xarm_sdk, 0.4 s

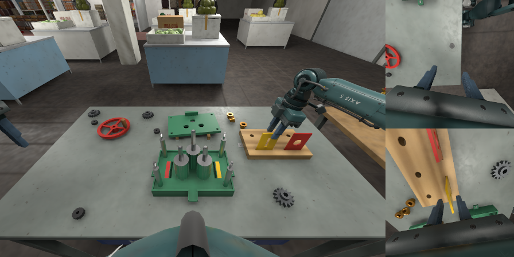R 526 -304 927, -1 16 -99, -100 0 1, 31. L 300 381 1077, -1 1 -100, -96 27 1, 60. Base. Head 0 41. Camera 114 0 1308, 75 0 -66, 0 -100 0
right.set_servo_cartesian([525.6, -303.6, 926.6, 179.7, 9.2, -90.1])
right.set_gripper_position(239)
left.set_servo_cartesian([300.0, 381.4, 1076.7, 179.5, 0.5, -105.8])
left.set_gripper_position(465)
base.move(0.0, 0.0, 0.0)
head.move(0.0, 41.2)

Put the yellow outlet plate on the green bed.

right.set_servo_cartesian([525.6, -302.6, 918.6, 179.7, 9.2, -90.1])
left.set_servo_cartesian([300.2, 381.4, 1076.8, 179.5, 0.5, -105.8])
base.move(-0.2, 0.0, 0.0)
head.move(0.2, 41.2)
